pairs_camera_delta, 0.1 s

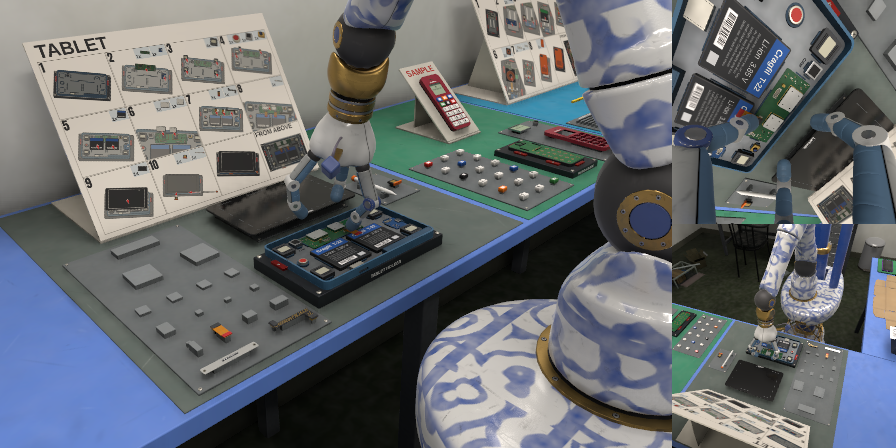R -8 -21 880, -17 81 56, -74 -48 48, 67, tips 0 -40 144, 36 21 145, -36 21 144. Base. Camera 419, -1 -89 -45

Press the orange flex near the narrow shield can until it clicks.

position x=-3 y=-7 z=-9 grip=+3 thumb thumb_x=+0 thumb_y=-4 thumb_z=+2 index index_x=+0 index_y=+0 index_z=+0 middle middle_x=+0 middle_y=+0 middle_z=+0 | base forward=+0 left=+0 turn_left=+0.0
